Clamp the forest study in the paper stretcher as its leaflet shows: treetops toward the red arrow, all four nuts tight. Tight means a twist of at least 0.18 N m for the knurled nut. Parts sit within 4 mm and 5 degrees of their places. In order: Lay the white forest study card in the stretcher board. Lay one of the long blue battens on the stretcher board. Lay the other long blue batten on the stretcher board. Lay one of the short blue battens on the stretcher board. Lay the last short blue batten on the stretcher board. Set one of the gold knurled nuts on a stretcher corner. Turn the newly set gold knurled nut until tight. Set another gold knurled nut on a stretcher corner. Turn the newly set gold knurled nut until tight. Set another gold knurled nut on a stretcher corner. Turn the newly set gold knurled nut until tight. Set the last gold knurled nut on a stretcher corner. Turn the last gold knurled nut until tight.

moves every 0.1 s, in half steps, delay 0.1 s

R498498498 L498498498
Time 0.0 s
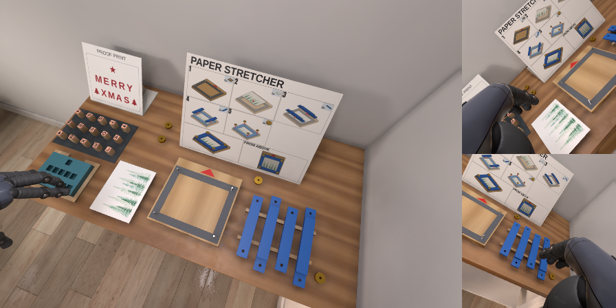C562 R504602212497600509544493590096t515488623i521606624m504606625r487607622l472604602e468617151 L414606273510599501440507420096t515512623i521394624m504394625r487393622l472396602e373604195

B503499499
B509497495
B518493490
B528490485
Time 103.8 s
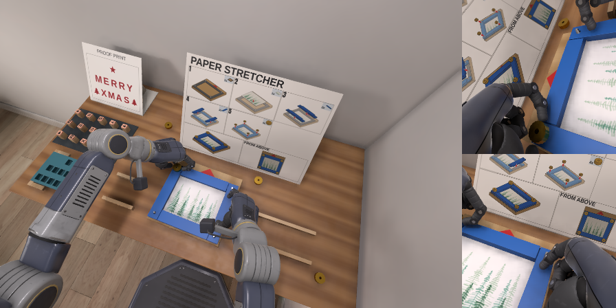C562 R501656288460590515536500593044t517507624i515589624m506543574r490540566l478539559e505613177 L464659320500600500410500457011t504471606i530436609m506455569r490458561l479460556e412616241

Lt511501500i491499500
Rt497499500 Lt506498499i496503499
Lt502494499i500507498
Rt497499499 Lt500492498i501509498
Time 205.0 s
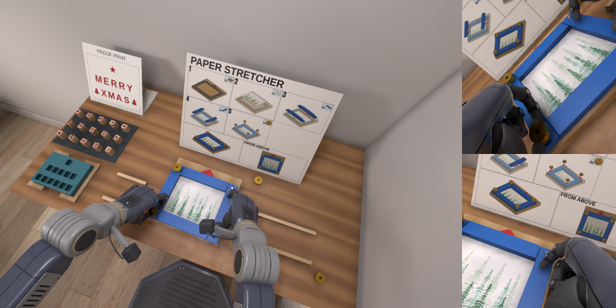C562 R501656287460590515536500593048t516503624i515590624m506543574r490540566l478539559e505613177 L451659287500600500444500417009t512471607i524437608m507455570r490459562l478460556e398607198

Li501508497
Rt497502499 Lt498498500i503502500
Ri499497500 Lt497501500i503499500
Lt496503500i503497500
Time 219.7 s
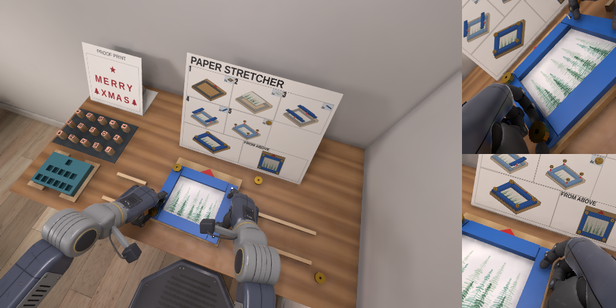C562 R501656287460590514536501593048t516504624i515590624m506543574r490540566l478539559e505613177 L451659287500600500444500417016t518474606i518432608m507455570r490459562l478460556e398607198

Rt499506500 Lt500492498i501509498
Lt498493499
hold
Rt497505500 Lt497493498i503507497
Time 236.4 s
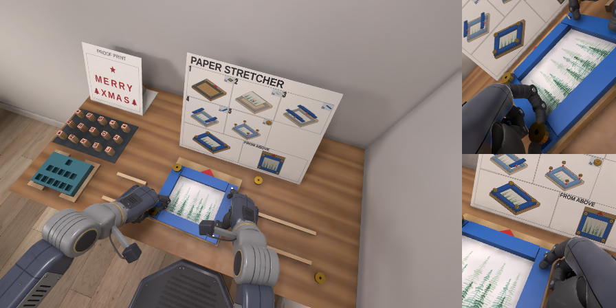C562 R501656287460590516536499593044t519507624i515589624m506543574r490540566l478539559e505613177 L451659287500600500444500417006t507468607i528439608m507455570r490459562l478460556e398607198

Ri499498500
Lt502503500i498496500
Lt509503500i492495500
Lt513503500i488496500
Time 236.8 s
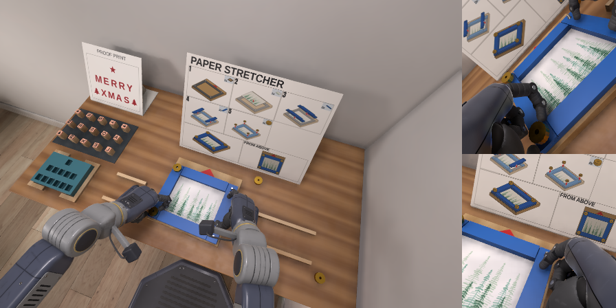C562 R501656287460590516536499593044t518507624i515589624m506543574r490540566l478539559e505613177 L451659287500600500444500417011t506471607i529435608m507455570r490459562l478460556e398607198

Lt511502499i490498499
Lt506499499i494502499
Lt502495499i499506499
Lt501492499i501509499
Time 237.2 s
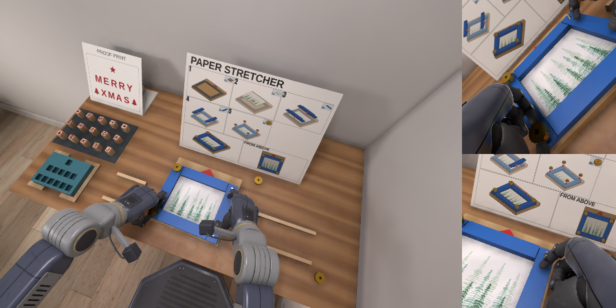C562 R501656287460590516536499593044t518507624i515589624m506543574r490540566l478539559e505613177 L451659287500600500444500417014t518473606i517433607m507455570r490459562l478460556e398607198

Ri499498499 Lt499493498i501508498
hold
Lt498493498i502507498
Lt497493498i503507498
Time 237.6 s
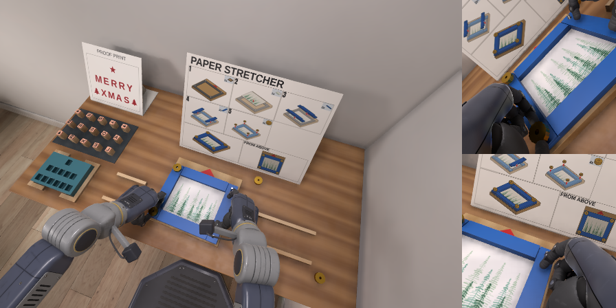C562 R501656287460590515536500593044t519507623i515590623m506543574r490540566l478539559e505613177 L451659287500600500444500417011t517472607i518436608m507455570r490459562l478460556e398607198

Rt499501501i499497501 Lt496492498i504507498
Rt498501500 Lt496492497i505508497
Lt496491498i504508497
Rt498500500 Lt497491498i502508497
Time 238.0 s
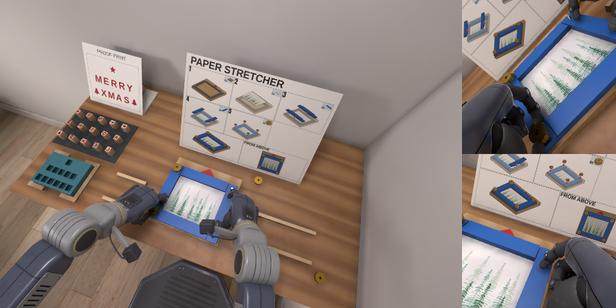C562 R501656287460590515536500593044t519507624i515589624m506543574r490540566l478539559e505613177 L451659287500600500444500417010t512471607i524437608m507455570r490459562l478460556e398607198

Lt498491498i500508497
Lt497498500i502502500
Rt498500500 Lt497502500i503499500
Lt497503500i503497500
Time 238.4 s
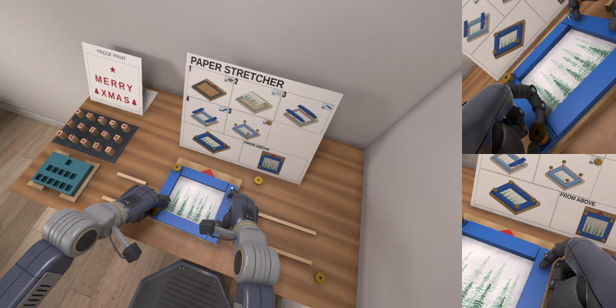C562 R501656287460590516536500593044t518507624i515589624m506543574r490540566l478539559e505613177 L451659287500600500444500417007t506468607i528439608m507455570r490459562l478460556e398607198

Lt501503499i500496499
Lt506503499i495495499
Rt498500500 Lt512503500i490496500
Lt512503500i489497500
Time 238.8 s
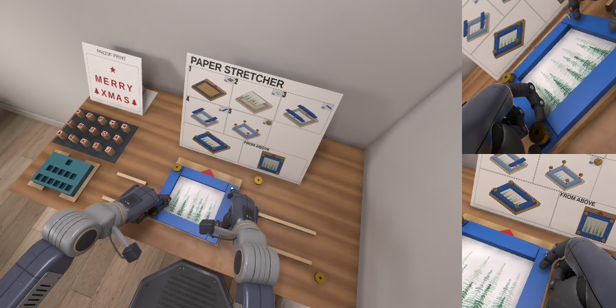C562 R501656287460590516536500593044t518507624i515589624m506543574r490540566l478539559e505613177 L451660287500600500444500417013t508472606i527434608m507455570r490459562l478460556e398607198

Rt498499500 Lt508500500i492500500
Lt504497499i497505499
Lt501493499i500509499
Lt500492498i501509498
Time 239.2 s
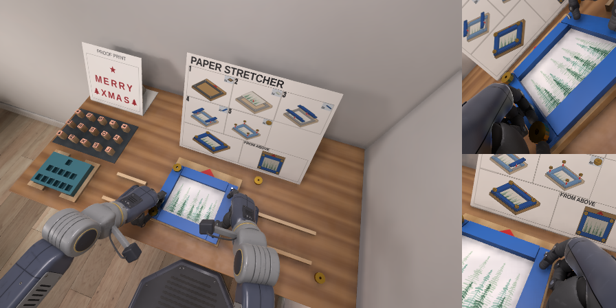C562 R501656287460590516536500593044t518507624i515589624m506543574r490540566l478539559e505613177 L451660287500600500444500417013t518473606i517435607m507455570r490459562l478460556e398607198

Lt498493498i501507498
Ri499499501 Li502506497
Lt498493498i503507498
Ri498499501 Lt497493498i504507498
Rt498499500 Lt496492498i504507498
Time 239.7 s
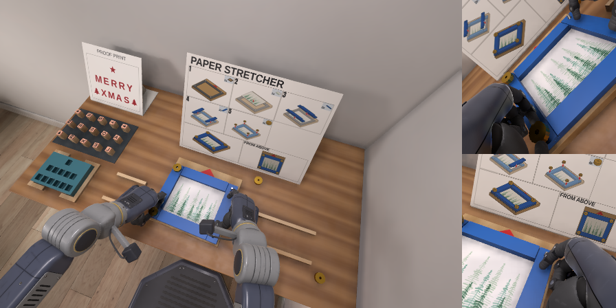C562 R501656287460590516536500593044t518507624i515589624m506543574r490540566l478539559e505613177 L451659287500600500444500417011t516472607i519436608m507455570r490459562l478460556e398607198

Lt496491498i503508497
Lt497491498i503508497
Ri499499500 Lt498491498
Li500508497
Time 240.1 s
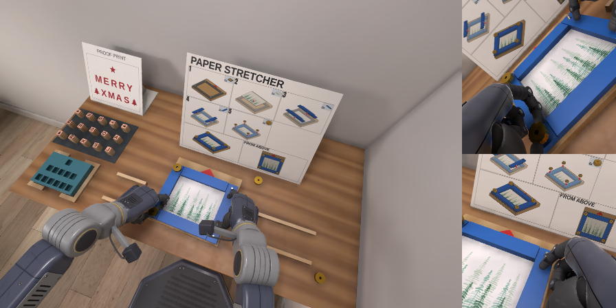C562 R501656287460590516536499593044t518507624i515589625m506543574r490540566l478539559e505613177 L451659287500600500444500417008t509470607i525438608m507455570r490459562l478460556e398607198

Ri499500499 Lt497500500i502500500
Rt498498500 Lt497503500i504497500
Lt499503500i502496500
Lt503504500i497495500
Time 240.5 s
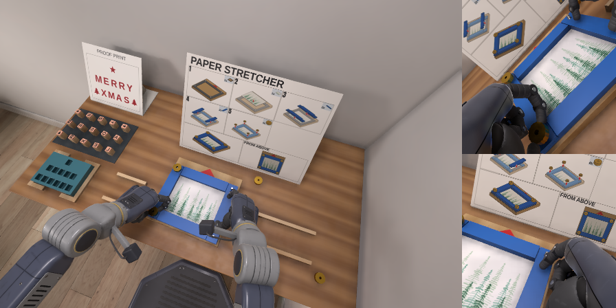C562 R501656287460590516536500593044t518507624i515589624m506543574r490540566l478539559e505613177 L451659287500600500444500417007t505469607i529438608m507455570r490459562l478460556e398607198

Lt509504500i491495500
Lt512503500i488496500
Lt511501499i491499499
Lt506498499i496503499
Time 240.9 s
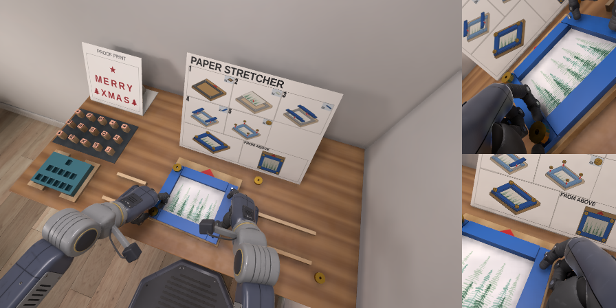C562 R501656287460590515536500593045t518507624i515589624m506543574r490540566l478539559e505613177 L451660287500600500444500417015t513473607i522432608m507455570r490459562l478460556e398607198

Lt502495498i500507498
Lt500492498i501509498
Lt499493498i501508498
Lt498493499
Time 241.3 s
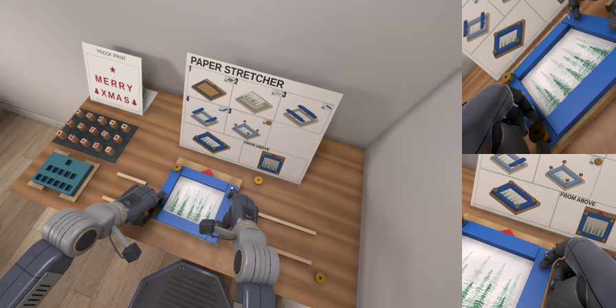C562 R501656287460590515536500593045t518507624i515589624m506543574r490540566l478539559e505613177 L451660287500600500444500417011t518472606i518436607m507455570r490459562l478460556e398607198

Lt497493498i502506498
Lt497493498i503507498
Lt496492498i504507498
Ri499500501 Lt496492498i504508498
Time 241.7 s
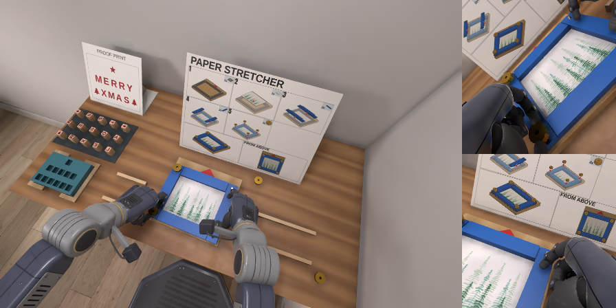C562 R501656287460590515536500593045t518507624i515589624m506543574r490540566l478539559e505613177 L451659287500600500444500417010t515471607i520436608m507455570r490459562l478460556e398607198

Lt496491497i503508497
Li502508497
Lt499491498
Ri499500500 Lt497499500i502501500
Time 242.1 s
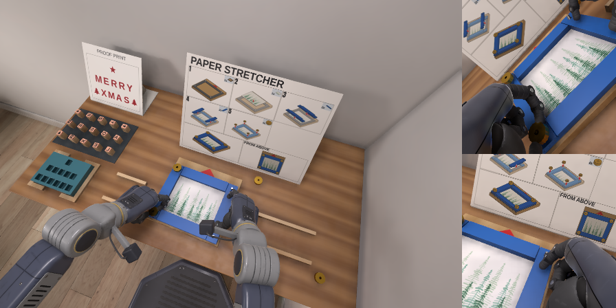C562 R501656287460590516536500593045t518506624i515589625m506543574r490540566l478539559e505613177 L451659287500600500444500417007t508469606i527439608m507455570r490459562l478460556e398607198

Lt496502500i503498500
Li503497500
Lt501503500i499496500
Lt507503500i494495500
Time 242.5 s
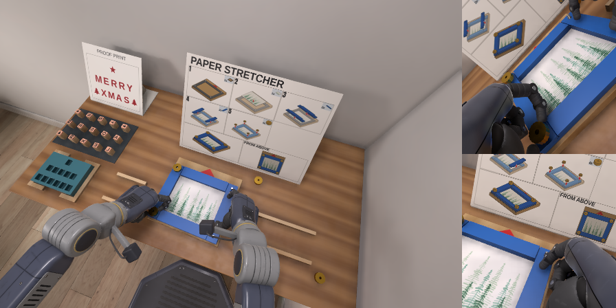C562 R501656287460590516536500593045t518506624i515589624m506543574r490540566l478539559e505613177 L451659287500600500444500417009t504470607i530437608m507455570r490459562l478460556e398607198

Lt512504500i489496500
Ri499501499 Lt512503500i490497500
Lt508500499i494501499
Lt503496499i498506499
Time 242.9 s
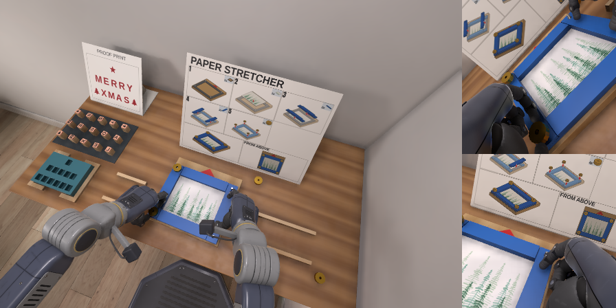C562 R501656287460590516536500593045t518506624i515589624m506543574r490540566l478539559e505613177 L451659287500600500444500417016t517474607i519432608m507455570r490459562l478460556e398607198

Lt500492498i500509498
Lt499492498i501508498
Lt498493499i501507498
Ri499500501 Li502507498
Lt497493498i503507498
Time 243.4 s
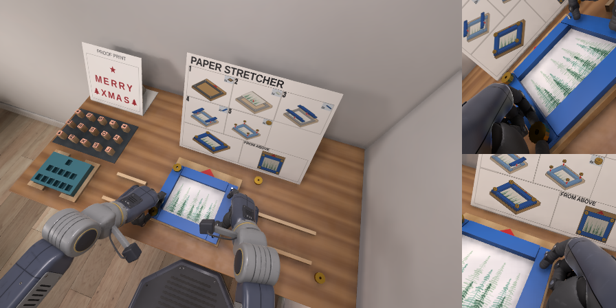C562 R501656287460590515536500593045t518506624i515590623m506543574r490540566l478539559e505613177 L451659287500600500444500417011t517472607i518436608m507455570r490459562l478460556e398607198

Lt496492497i504507497
Lt496492497i504508497
Lt496491498i503508497
Lt497491498i503509497
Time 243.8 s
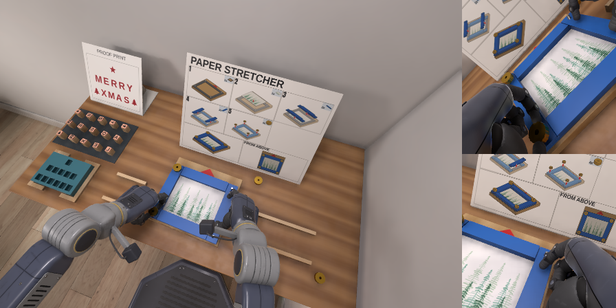C562 R501656287460590516536500593045t518506624i515589624m506543574r490540566l478539559e505613177 L451659287500600500444500417010t513471607i522436608m507455570r490459562l478460556e398607198

Lt498491498
Lt497498500i502502500
Lt497501500i502499500
Lt497503499i503497499
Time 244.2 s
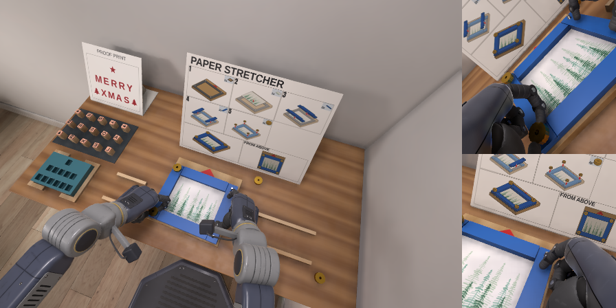C562 R501656287460590516536500593045t518506624i515589624m506543574r490540566l478539559e505613177 L451659287500600500444500417006t507468607i528439608m507455570r490459562l478460556e398607198

Lt499503499i501497499
Rt498498500 Lt505503500i496496500
Lt510503500i490495500
Lt513503500i488496500
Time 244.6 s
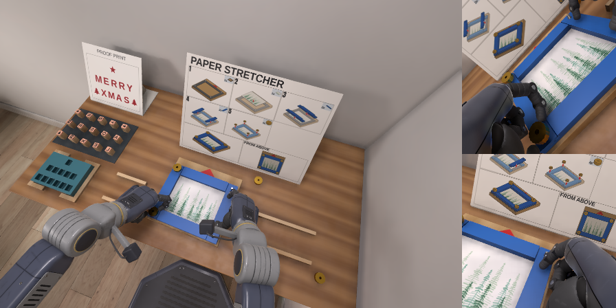C562 R501656287460590516536500593045t518506624i515589624m506543574r490540566l478539559e505613177 L451659287500600500444500417011t506471606i529435608m507455570r490459562l478460556e398607198

Ri499501500 Lt510501500i492499500
Rt498498499 Lt505498499i497504499
Lt501494499i500508499
Lt500492498i501509498
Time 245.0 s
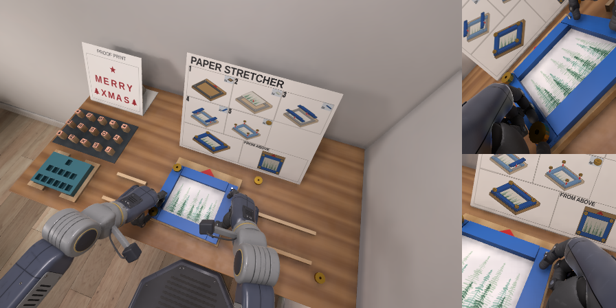C562 R501656287460590516536500593045t518506624i515589624m506543574r490540566l478539559e505613177 L451659287500600500444500417015t519474606i518433608m507455570r490459562l478460556e398607198

Rt496498500 Lt498493498i501508498
hold
Rt496498500 Lt497493498i502507497
Rt496498500 Lt497493498i504507497
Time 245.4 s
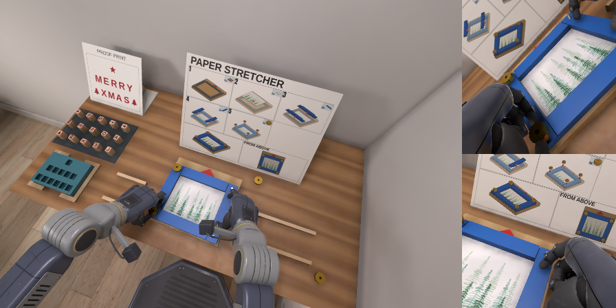C562 R501656287460590516536500593046t517505623i515589624m506543574r490540566l478539559e505613177 L451659287500600500444500417011t517472607i518436608m507455570r490459562l478460556e398607198

Lt496492498i505507498
Rt496498500 Lt496491498i504508498
Ri499500499 Lt497491498i503508498
Rt496497500 Lt498491498i502508497
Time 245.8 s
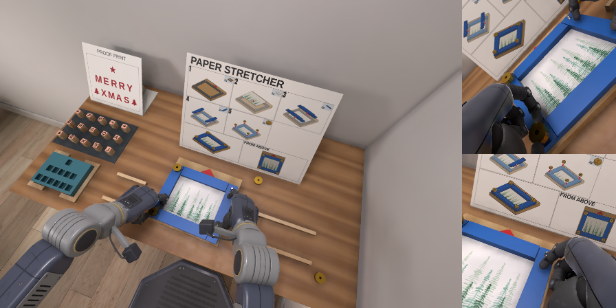C562 R501656287460590516536500593046t517505623i515589624m506543574r490540566l478539559e505613177 L451659287500600500444500417009t510470607i524437608m507455570r490459562l478460556e398607198

Li501508497
Ri499500500 Lt497499500i502501500
Lt496502500i503497500
Ri499500501 Lt498503500
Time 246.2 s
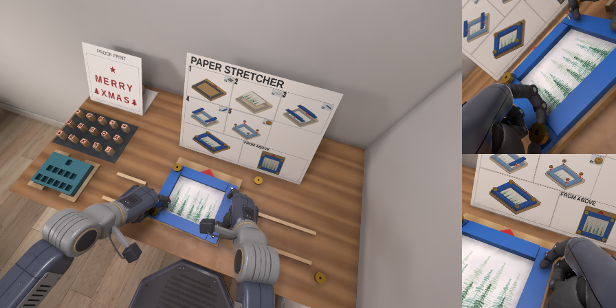C562 R501656287460590515536501593047t517505623i515589623m506543574r490540566l478539559e505613177 L451659287500600500444500417006t506469607i529439608m507455570r490459562l478460556e398607198

Rt495496501 Lt502503499i498495499
Lt508504500i492495500
Lt512503500i488496500
Rt496496499 Lt511502500i490498500
